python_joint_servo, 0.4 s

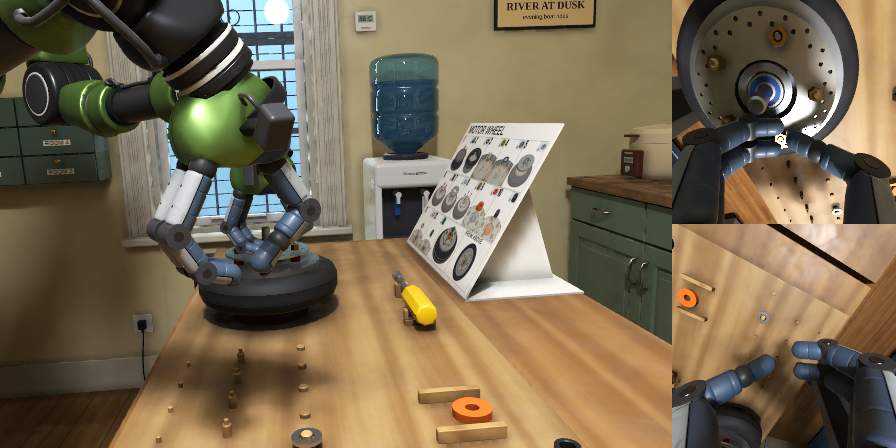R joints 33 -3 107 36 -86 119, 445 -382 169, 0 0 -100, -85 -52 0, 16, tips 0 -17 130, 12 16 131, -12 16 131. L joints -39 1 93 -12 -56 -161, 448 -54 107, -1 0 -100, 92 -40 -1, 3, tips 0 11 129, 12 -9 130, -12 -9 130. Torso joints 837. Base. Camera 486 -800 284, 7 98 -18, 100 -8 -4
right.servo_j([0.577, -0.046, 1.873, 0.620, -1.499, 2.074])
right.gripper.move(0.016)
right.move_thumb(0.000, -0.017, 0.130)
right.move_index(0.012, 0.016, 0.131)
right.move_middle(-0.012, 0.016, 0.131)
left.servo_j([-0.682, 0.020, 1.620, -0.206, -0.972, -2.813])
left.gripper.move(0.003)
left.move_thumb(0.000, 0.011, 0.129)
left.move_index(0.012, -0.009, 0.130)
left.move_middle(-0.012, -0.009, 0.130)
torso.move(0.837)
base.move(0.000, 0.000, 0.000)

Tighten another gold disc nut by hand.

right.servo_j([0.576, -0.044, 1.871, 0.620, -1.498, 2.075])
right.move_index(0.012, 0.015, 0.131)
left.servo_j([-0.789, 0.137, 1.481, -0.675, -1.437, -1.807])
left.gripper.move(0.011)
left.move_thumb(0.000, 0.014, 0.129)
left.move_index(0.012, -0.014, 0.131)
left.move_middle(-0.012, -0.013, 0.131)
